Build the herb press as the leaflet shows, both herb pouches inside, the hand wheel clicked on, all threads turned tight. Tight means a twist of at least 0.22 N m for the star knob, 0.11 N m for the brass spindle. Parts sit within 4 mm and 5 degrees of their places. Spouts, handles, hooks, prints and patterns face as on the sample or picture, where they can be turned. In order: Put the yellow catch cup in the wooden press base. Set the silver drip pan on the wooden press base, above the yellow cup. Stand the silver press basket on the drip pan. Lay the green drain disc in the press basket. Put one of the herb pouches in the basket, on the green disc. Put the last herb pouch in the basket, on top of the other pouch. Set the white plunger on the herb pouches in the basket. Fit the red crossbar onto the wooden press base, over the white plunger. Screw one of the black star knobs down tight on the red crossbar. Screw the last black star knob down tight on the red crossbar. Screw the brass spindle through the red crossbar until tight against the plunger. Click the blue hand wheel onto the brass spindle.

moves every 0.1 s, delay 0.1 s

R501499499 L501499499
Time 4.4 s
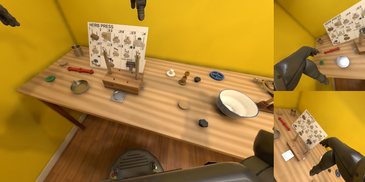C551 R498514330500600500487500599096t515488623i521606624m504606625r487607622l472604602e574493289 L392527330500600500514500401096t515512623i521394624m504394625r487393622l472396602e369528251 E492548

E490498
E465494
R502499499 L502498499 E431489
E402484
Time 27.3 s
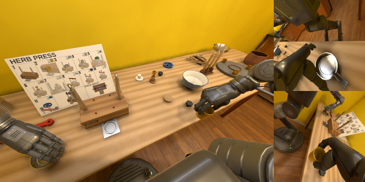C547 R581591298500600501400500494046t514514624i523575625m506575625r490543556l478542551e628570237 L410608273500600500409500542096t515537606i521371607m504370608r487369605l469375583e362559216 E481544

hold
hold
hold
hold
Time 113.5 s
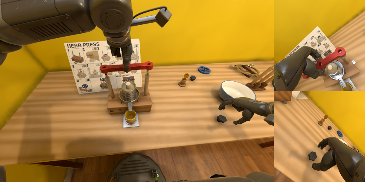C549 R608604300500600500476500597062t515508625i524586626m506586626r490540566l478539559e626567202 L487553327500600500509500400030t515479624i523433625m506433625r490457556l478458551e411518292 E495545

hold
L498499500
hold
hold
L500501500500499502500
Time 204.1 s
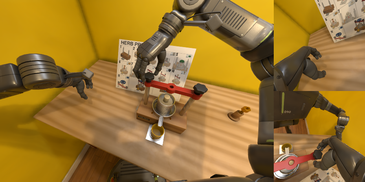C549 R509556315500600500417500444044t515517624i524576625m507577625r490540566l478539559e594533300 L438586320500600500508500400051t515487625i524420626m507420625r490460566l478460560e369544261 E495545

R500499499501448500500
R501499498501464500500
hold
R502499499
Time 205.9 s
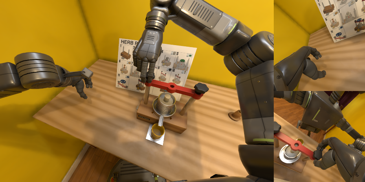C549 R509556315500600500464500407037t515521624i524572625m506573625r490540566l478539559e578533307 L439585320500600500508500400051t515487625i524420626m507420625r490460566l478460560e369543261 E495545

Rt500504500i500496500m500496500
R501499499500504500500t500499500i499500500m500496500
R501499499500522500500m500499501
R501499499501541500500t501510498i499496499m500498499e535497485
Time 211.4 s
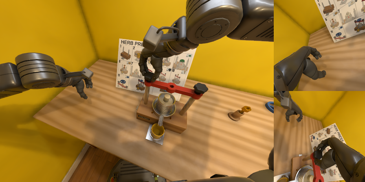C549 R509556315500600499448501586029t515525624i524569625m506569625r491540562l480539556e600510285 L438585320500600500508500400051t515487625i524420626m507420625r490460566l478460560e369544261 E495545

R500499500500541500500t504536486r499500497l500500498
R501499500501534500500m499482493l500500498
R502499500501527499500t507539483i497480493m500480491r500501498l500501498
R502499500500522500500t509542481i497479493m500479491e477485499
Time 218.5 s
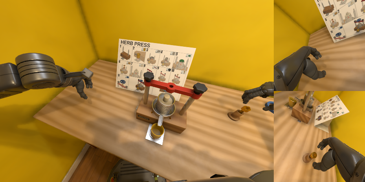C549 R631589305500600500420500559056t515512624i523582625m506582625r490540566l479539559e632568226 L438585320499600500508500400051t515487625i524420626m507420625r490460566l478460560e369544261 E495545

hold
R497498501
R496498501
R497498501
hold
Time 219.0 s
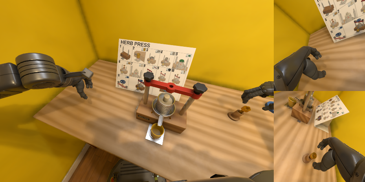C549 R630589305500600500420500560056t515512624i523582625m506582625r490540566l479539559e632568226 L438585320499600500508500400051t515487625i524420626m507420625r490460566l478460560e369544261 E495545

hold
R498500500t500502500i500499500m500499500
R498507501500499500500t500506500i500495500m500495500
R497514501t500506500
R498518501t500505500i500495500m500495500
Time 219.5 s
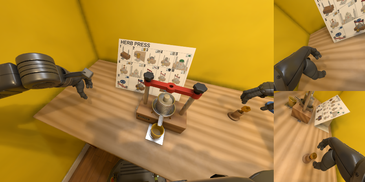C549 R630591306500600500419500559049t515515624i523579625m506580625r490540566l479539559e632568226 L438585320499600500508500400051t515487625i524420626m507420625r490460566l478460560e369544261 E495545

R498516501501500500500t500504500i500495500m500495500
R499514500t500504500i500495500m500495500
R499510500i500496500m500495500
R499505500t500504500i500496500m500495500
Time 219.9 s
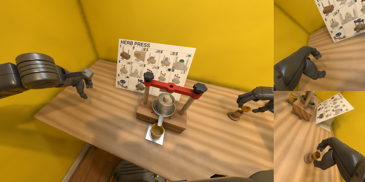C549 R629598306500600500419500559038t515520624i523573625m506573625r490540566l479539559e631570224 L438585320499600500508500400051t515487625i524420626m507420625r490460566l478460560e369544261 E495545

Rt500504500i500496500m500495500
Rt500504500i500496500m500495500
Rt500504500i500496500m500495500
Rt500504500i500496500m500495500
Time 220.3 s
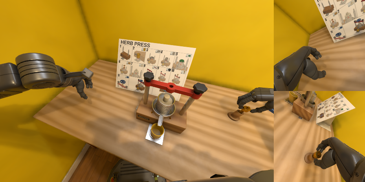C549 R629599306500600500419500559028t515524624i523568625m506567625r490540566l479539559e631570224 L438585320499600500508500400051t515487625i524420626m507420625r490460566l478460560e369544261 E495545

R499499500t500504500i500496500m500495500
Rt499500500i500495500m500495500
Rt500502500i500499500m500499500
Rt500508498i500498499m500498498r500500499l500500499
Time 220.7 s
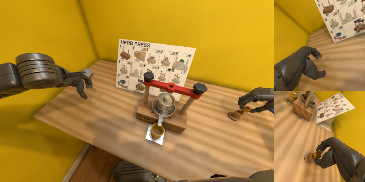C549 R629599306500600500419500559023t515525625i524564626m506563626r490540566l479539559e631570224 L438585320499600500508500400051t515487625i524420626m507420625r490460566l478460560e369544261 E495545

Rt501515496i499497498m500496497r500500497l500500497
Rt501516495i499494498m500494497l501500497
R499498500t501514496m500493497r500500497
R499494500r500500497l501501498e500502503
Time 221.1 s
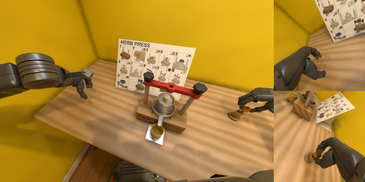C549 R629599306500600500419500559021t515528624i524565625m506564625r490540563l479539557e631570223 L438585320499600500508500400051t515487625i524420626m507420625r490460566l478460560e369544261 E495545

R499488500t501513497i499493498l500500498
R499480501r500500497l500500498
R498473500r500500497l500500498
R498469500
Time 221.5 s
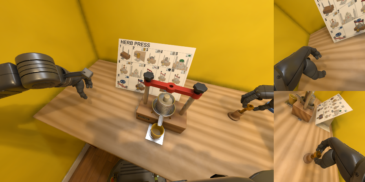C549 R629593306500600501419500559021t515528624i524565625m507564625r490540560l479540554e631570224 L438585320499600500508500400051t515487625i524420626m507420625r490460566l478460560e369544261 E495545

R499470500r500501498l500501498
R499480501
R499491501
R499498500r499501499l500501499
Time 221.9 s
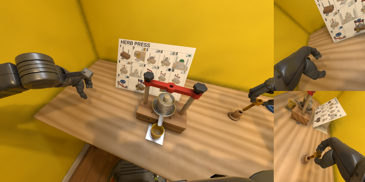C549 R629584306500600501419500559021t515528624i524565625m507564625r490541558l479541552e633566227 L438585320500600500508500400051t515487625i524420626m507420625r490460566l478460560e369544261 E495545

hold
hold
Rr500501499
hold
R499499500
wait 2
R493489502
R485479504
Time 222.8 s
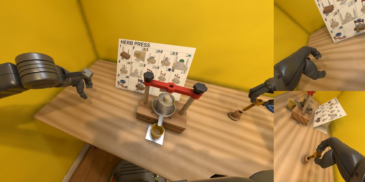C549 R629584306500600500419500559021t515528624i524565625m507564625r490542556l478542551e632566227 L438585320499600500508500400051t515487625i524420626m507420625r490460566l478460560e369544261 E495545

R473469508e502491512
R463465510500499500500e502489517
R456463510500495500500
R453464509500491500500
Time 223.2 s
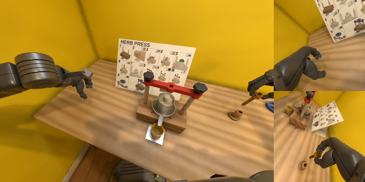C549 R620573308500600500419500558021t515528624i524565625m507564625r490542556l478542551e633563232 L438585320499600500508500400051t515487625i524420626m507420625r490460566l478460560e369544261 E495545

R452467507499488500500
R450468506499486500500
R449470505500484501500
R447471504500482501500
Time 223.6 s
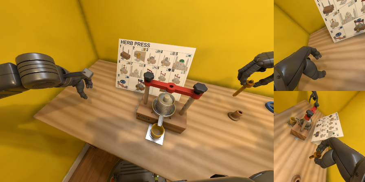C549 R601560312501600500411501545021t515528624i524565625m507564625r490542556l478542551e634552240 L438585320499600500508500400051t515487625i524420626m507420625r490460566l478460560e369544261 E495545

R447473503500481500500
R446474501500481500500
R446477499499481500500e487466527
R445479498499481500500e484465527
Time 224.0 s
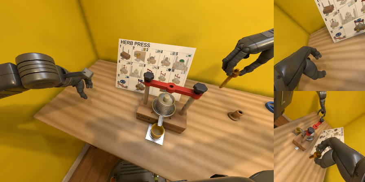C549 R579549313501600500402501520021t515528624i524565625m507564625r490542556l478542551e631538252 L438585320499600500508500400051t515487625i524420626m507420625r490460566l478460560e369544261 E495545

R444480497500482500500e481465527
R444482496500483501500
R445485494500484501500
R444487493500486501500
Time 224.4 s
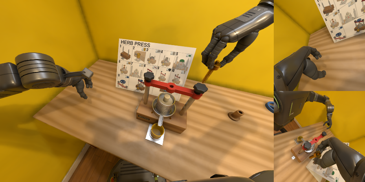C549 R556541312501600499400501494021t515528624i524565625m507564625r490542556l478542551e623524263 L438585320499600500508500400051t515487625i524420626m507420625r490460566l478460560e369544261 E495545

R444491492500489500500e474475524
R449495491500492500500e475478520
R463502492e484487513
R480508495500499501500t502514496m499493498r500501499e493497507
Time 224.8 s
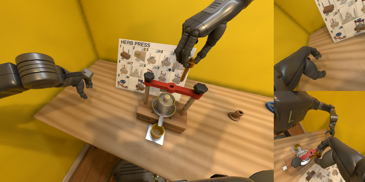C549 R534537309502600499403502477021t515528624i524565625m507564625r490542556l478542551e613514273 L438585320500600500508500400051t515487625i524420626m507420625r490460566l478460560e369544261 E495545

R493507498
hold
hold
R501498499
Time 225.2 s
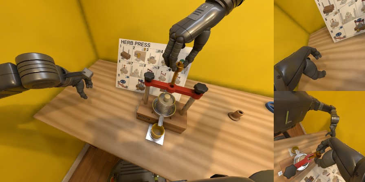C549 R528540308501600499403501476021t516528624i524565625m506563625r490543556l478542551e611513275 L438585320500600500508500400051t515487625i524420626m507420625r490460566l478460560e369544261 E495545

hold
hold
R501499499
R502499498
hold
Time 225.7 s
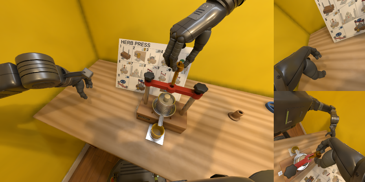C549 R529540308501600499403501476021t516528624i524565625m506563625r490543556l478542551e611513275 L438585320500600500508500400051t515487625i524420626m507420625r490460566l478460560e369544261 E495545

hold
hold
R500500500
R500503501
R500506500
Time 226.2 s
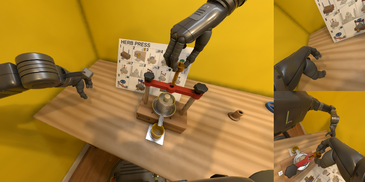C549 R529540308501600499403501476021t516528624i524565625m506563625r490543556l478542551e611514275 L438585320500600500508500400051t515487625i524420626m507420625r490460566l478460560e369544261 E495545

R500509499
R500514499t500513496i499493498
R500520499
R500522499e504507500
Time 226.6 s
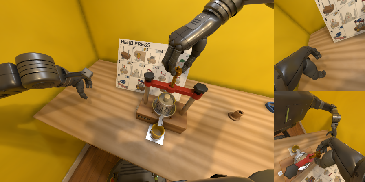C549 R529545308501600499403501476021t516528624i524565625m506563625r490543556l478542551e612516275 L438585320500600500508500400051t515487625i524420626m507420625r490460566l478460560e369544261 E495545

R500522500e504506499
R500515499
R500509499
R500505499501500500500
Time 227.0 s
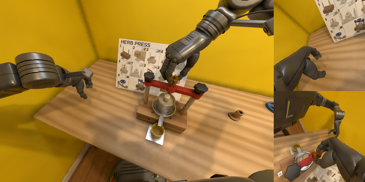C549 R529553308501600499403501476021t515528624i524565625m506563625r490543556l478542551e614518275 L438585320500600500508500400051t515487625i524420626m507420625r490460566l478460560e369544261 E495545

R500504499
R500502499
hold
hold
R500501499500522499500t502520494i499493498m500494497
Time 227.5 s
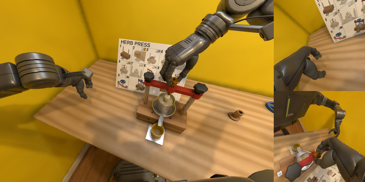C549 R529555308501600500403501476021t515527624i524564625m506562625r490543556l478542551e614519275 L438585320500600500508500400051t515487625i524420626m507420625r490460566l478460560e369544261 E495545

R500501500500543499500t502521494i499492498m500493497e514494473
R500500499500553500500
R500500499500554500500
R499501499500552500500e501481476
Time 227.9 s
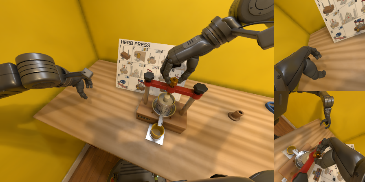C549 R529555308501600499403502523020t515527624i524563625m506561624r490543556l478542551e618518267 L438585320500600500508500400051t515487625i524420626m507420625r490460566l478460560e369544261 E495545

R499501500500549500500
R499501499500549500500e488476494
R499501500500549499500e484481509
R499501500500550499500e478483522
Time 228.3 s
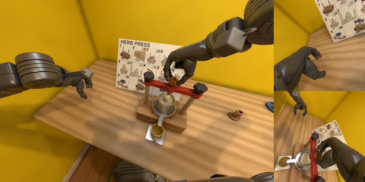C549 R529555308500600498441502581020t514528624i524563625m506562624r490543556l478542551e617509260 L438585320500600500508500400051t515487625i524420626m507420625r490460566l478460560e369544261 E495545

R499501500500553499500e468479528
R499500500501555500500t505521494e459475530
R499500500500555500500
R499500501500556500500
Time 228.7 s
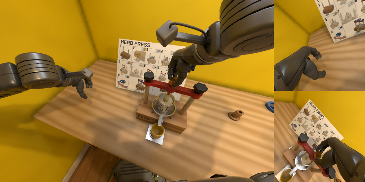C549 R529555308499600499510501599020t513528624i524563625m506562624r490543556l478542551e606501270 L438585320499600500508500400051t515487625i524420626m507420625r490460566l478460560e369544261 E495545

R499500501500555499500
R499500501500556499500e446472508
R499500501500556499500e449476503
R499500501500548499500t506521494
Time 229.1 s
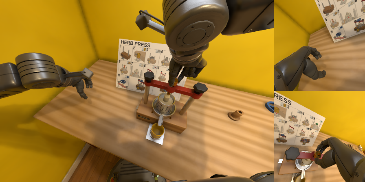C549 R530556308498600500577502563020t514528624i524563625m506562624r490543556l478542551e585489275 L438585320500600500508500400051t515487625i524420626m507420625r490460566l478460560e369544261 E495545

R499500501500528500500
hold
Rt506519494i498490497m500491497
hold
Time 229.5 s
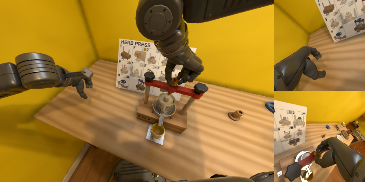C549 R530555307499600500597501524020t514529624i524564625m506563625r490543556l478542551e576485276 L439585320500600500508500400051t515487625i524420626m507420625r490460566l478460560e369544261 E495545

Rt503512497i499494498m500495498
Rt500502500i500499500m500499500
Rt499499500i500501500m500501500
Rt500499500i500501500m500502500
R500501502500491500500t500499500i500502500m500502500
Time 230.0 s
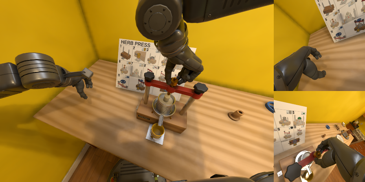C549 R530555307499600500597501524023t514527625i524565625m506564625r490543556l478542551e575485276 L439585320500600500508500400051t515487625i524420626m507420625r490460566l478460560e369544261 E495545

R500500501500470500500t500498500i500503500m500502500e519504496
R500500500500452500500t501494500i500505500m500506500r500498502l500499502
R501499499500444500500t501495500m501507500r500499504l501497503
R501500499500442500500t501497500r500497505l501498505e553527491
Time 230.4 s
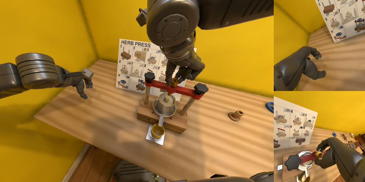C549 R529556308499600500582501558029t514524625i524569625m506568625r490542556l478541551e583488274 L439585320500600500508500400051t515487625i524420626m507420625r490460566l478460560e370544261 E495545

R501499499500443501500i500501500m500501500r500499506
R501499499500443500500m500499500l500500502
R501499500500443500500r500500504l500500502e551546489
R501500500500443500500r500500502
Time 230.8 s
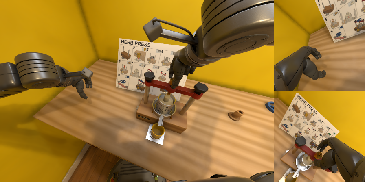C549 R529555308499600499513501599036t515521625i524571625m506572625r490540563l479539556e605501271 L438585320500600500508500400051t515487625i524420626m507420625r490460566l478460560e369544261 E495545

R501499499500443500500r500500502l500500502
R500500499500445500500
R500499500500445500500r500500501l500500502e514546511
R500500501500445500500
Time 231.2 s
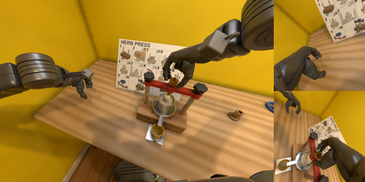C549 R529556308501600499438502579035t515521625i524571625m506572625r490540565l478539558e619520268 L438585320500600500508500400051t515487625i524420626m507420625r490460566l478460560e369544261 E495545

R500500501499443500500
R500499500500442500500
R499499499500441501500l501500500
R499500499500442501500
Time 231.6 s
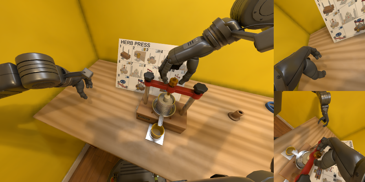C549 R529556308502600499401502512035t515521625i524571625m506572625r490540566l478539560e618531276 L438585320500600500508500400051t515487625i524420626m507420625r490460566l478460560e369544261 E495545

R499500500500443500500
R500500500500442500500e464501537
R500499499500442500500e461494533
R500499499501447500500
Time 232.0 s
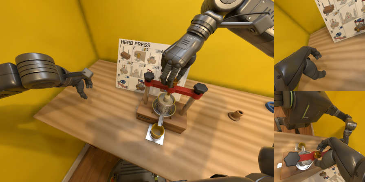C549 R529556308501600500424501435035t515521625i524571625m506572625r490540566l479539560e607534291 L438585320500600500508500400051t515487625i524420626m507420625r490460566l478460560e369544261 E495545

R500499499501467499500
R500499499500487499500
hold
hold
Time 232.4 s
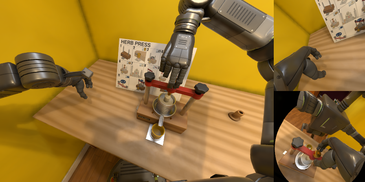C549 R529555308501600500464501407035t515521625i524571625m506572625r490540566l479539560e597533298 L439585320500600500508500400051t515487625i524420626m507420625r490460566l478460560e370543261 E495545

hold
Rt500501500m500499500
Rt500506500i500496500m500495500
Rm500495500
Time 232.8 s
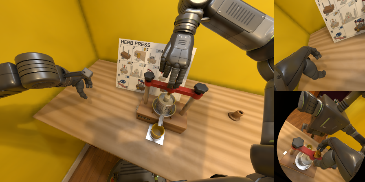C549 R529556308501600500464501407034t515522625i524571625m506571625r490540566l479539560e597533298 L438585320500600500508500400051t515487625i524420626m507420625r490460566l478460560e369543261 E495545

R501499498501501500500t500505500i500495500m500495500
Rt500505500i500495500m500495500
R501499499t500505500i500495500m500495500
R501499499500504500500t500500499i500501500m500495500
